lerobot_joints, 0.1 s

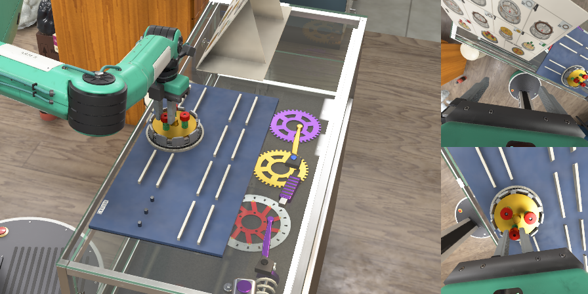R joints 93 34 -105 112 -93 76 -164, 510 -106 78, 0 0 -100, 89 -46 0, 22. L joints 115 53 -100 104 -73 96 -130, 560 290 304, 0 0 -100, 0 -100 0, 110. Torso joints 757. Base. Camera 625 -1501 1170, 1 76 -65, 100 0 2
{"right_j1.pos": 92.7, "right_j2.pos": 33.5, "right_j3.pos": -105.4, "right_j4.pos": 111.9, "right_j5.pos": -93.4, "right_j6.pos": 76.1, "right_j7.pos": -164.0, "right_grip.pos": 20, "left_j1.pos": 114.7, "left_j2.pos": 53.2, "left_j3.pos": -100.1, "left_j4.pos": 103.6, "left_j5.pos": -73.5, "left_j6.pos": 96.0, "left_j7.pos": -129.9, "left_grip.pos": 100, "t1.pos": 756.6, "forward.pos": 0.0, "left.pos": 0.0, "turn_left.pos": 0.0}

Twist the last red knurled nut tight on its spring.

{"right_j1.pos": 92.4, "right_j2.pos": 33.6, "right_j3.pos": -105.0, "right_j4.pos": 111.8, "right_j5.pos": -93.5, "right_j6.pos": 76.6, "right_j7.pos": -151.9, "right_grip.pos": 0, "left_j1.pos": 114.7, "left_j2.pos": 53.2, "left_j3.pos": -100.1, "left_j4.pos": 103.6, "left_j5.pos": -73.5, "left_j6.pos": 96.0, "left_j7.pos": -129.9, "left_grip.pos": 100, "t1.pos": 756.7, "forward.pos": 0.0, "left.pos": -0.1, "turn_left.pos": 0.0}
